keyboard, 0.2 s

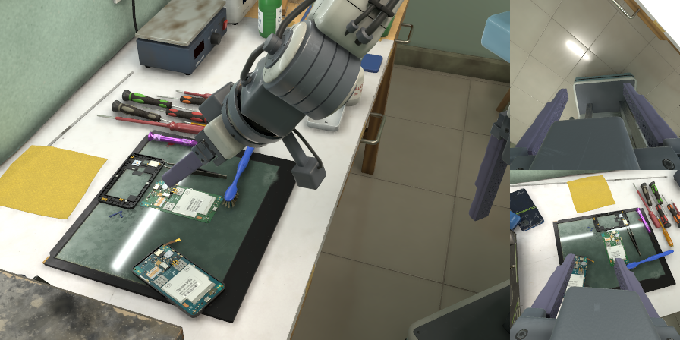R -77 435 513, -51 76 41, 61 -2 79, 57. L 236 389 348, 0 100 0, -43 0 90, 80. Camera 1382, 0 66 75, 100 1 0

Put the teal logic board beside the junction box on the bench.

R> a12 f5 s16 e1 j1
